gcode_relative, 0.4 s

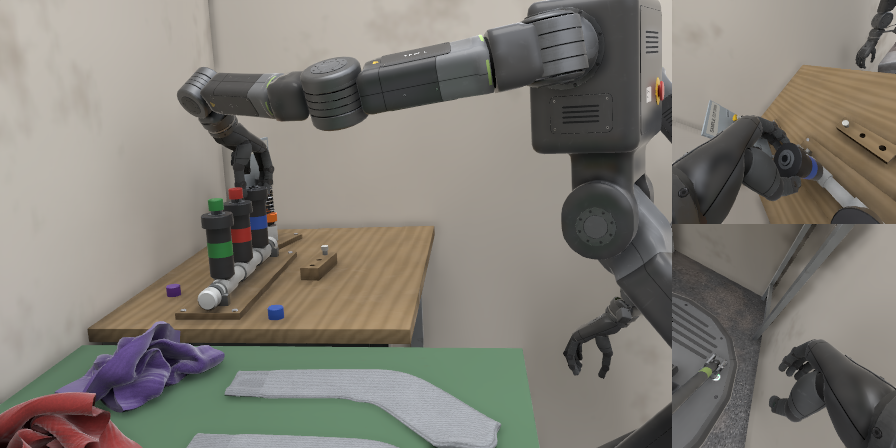R 59 -280 477, 0 0 -100, 100 0 0, 40, tips 15 20 124, 21 74 126, 4 75 125, -12 75 122, -28 77 109. L 602 198 963, 0 -1 -100, 1 100 -1, 47, tips 16 -14 124, 24 -76 125, 6 -75 125, -10 -43 56, -22 -42 51. Base. Camera -281 1353 1180, 51 -84 -20, -86 -51 -6

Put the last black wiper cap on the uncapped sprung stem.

T1 G91 G1 X0.0 Y0.0 Z0.0 A0.0 B0.0 C0.0 S39.7
T2 G91 G1 X0.6 Y-0.1 Z0.1 A-0.1 B-0.2 C1.6 S47.0
T2 M100 (thumb) -0.5 25.4 4.4
T2 M100 (index) 0.9 -10.1 1.0
T2 M100 (middle) -0.3 -9.8 2.8
